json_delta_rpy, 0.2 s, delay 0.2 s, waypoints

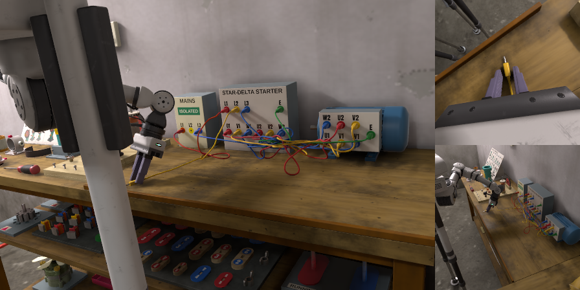R 569 54 15, -39 31 -87, 62 78 0, 24. Base. Camera -287 -426 343, 93 26 -26, 24 -97 -11

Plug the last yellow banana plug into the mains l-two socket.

{"arm": {"position": {"x": -0.1, "y": 0.0, "z": 0.0}, "rotation": {"roll": 0.0, "pitch": 0.0, "yaw": -0.8}, "grip": 0.00}, "base": {"forward": -0.3, "left": -0.4, "turn_left": 0.0}}
